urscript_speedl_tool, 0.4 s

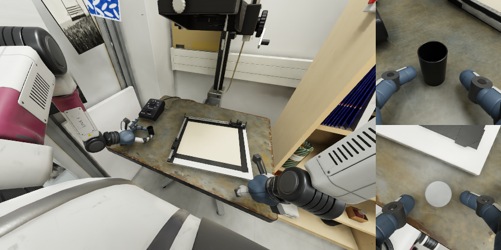R 215 469 190, -6 92 39, 97 -4 23, 49, tips 0 -36 145, 23 91 138, 0 31 147, -23 93 137. L -219 478 480, 68 41 61, 64 7 -76, 47, tips 0 33 144, 23 -103 129, 0 -32 147, -23 -103 129. Camera 510, 0 66 75, 100 0 0

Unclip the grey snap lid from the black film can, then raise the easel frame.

speedl(in_tool([0.006, 0.005, -0.100, 0.12, -0.11, 0.06]), a=5) # right
rq_move(158) # right
set_thumb([0.000, 0.000, 0.000]) # right
set_index([0.000, 0.014, -0.011]) # right
set_middle([0.000, 0.000, 0.000]) # right
set_ring([0.000, 0.015, -0.013]) # right
speedl(in_tool([0.012, 0.168, -0.097, -0.37, -0.40, 0.10]), a=5) # left
rq_move(175) # left
set_thumb([0.000, -0.012, 0.000]) # left
set_index([0.000, 0.000, 0.000]) # left
set_middle([0.000, 0.013, 0.000]) # left
set_ring([0.000, 0.000, 0.000]) # left
